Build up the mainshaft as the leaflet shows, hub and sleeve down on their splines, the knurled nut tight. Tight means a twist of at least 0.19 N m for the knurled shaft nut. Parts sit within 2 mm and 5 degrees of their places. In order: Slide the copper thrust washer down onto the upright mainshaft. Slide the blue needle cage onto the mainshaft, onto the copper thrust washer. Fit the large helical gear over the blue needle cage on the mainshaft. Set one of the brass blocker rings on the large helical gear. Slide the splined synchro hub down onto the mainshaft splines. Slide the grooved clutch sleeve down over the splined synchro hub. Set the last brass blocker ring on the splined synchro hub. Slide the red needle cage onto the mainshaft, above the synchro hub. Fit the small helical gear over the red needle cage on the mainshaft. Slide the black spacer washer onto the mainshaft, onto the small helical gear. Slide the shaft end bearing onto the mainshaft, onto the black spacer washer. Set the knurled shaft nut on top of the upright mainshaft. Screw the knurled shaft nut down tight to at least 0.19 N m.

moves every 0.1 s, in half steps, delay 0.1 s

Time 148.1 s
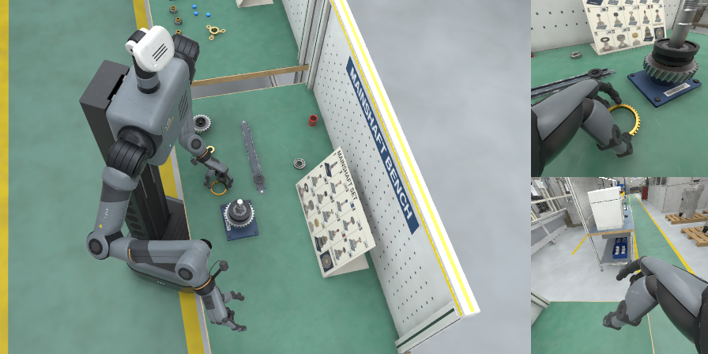C561 R502876346566575505500507400048t517502624i528590625m506544575r487540566e395880401 L478974502500584446400495493038t517490616i527416618m506455566r487458559e436883597

L500498500
L500496500t503480497i498520496m500500499r500500499
L501496502
Lt504479496i498521495m500500499r500500499
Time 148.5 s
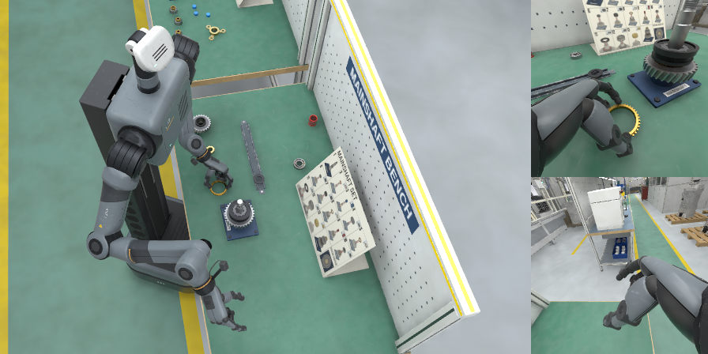C561 R502876346566575505500507400048t517502624i528590625m506544575r487540566e395880401 L478974502500584446400495492038t516490617i527416618m506455565r487458558e436883597

L500498500
hold
hold
L500494500
L500490500
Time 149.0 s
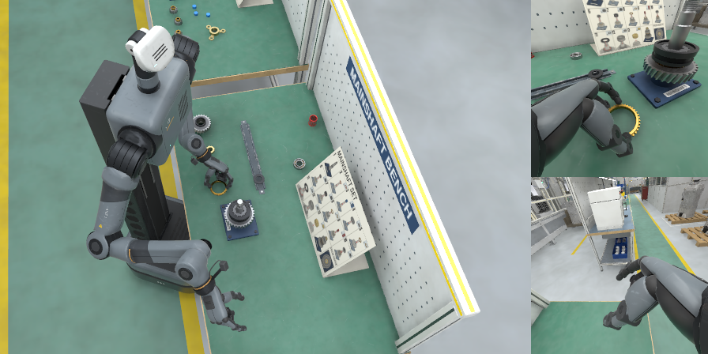C561 R502876346566575505500507400048t517502624i528590625m506544575r487540566e395880401 L478973502500584446400495492038t517490617i527417618m506455564r486458557e436882597

L500486500
L500482500
L500476500
L500472500
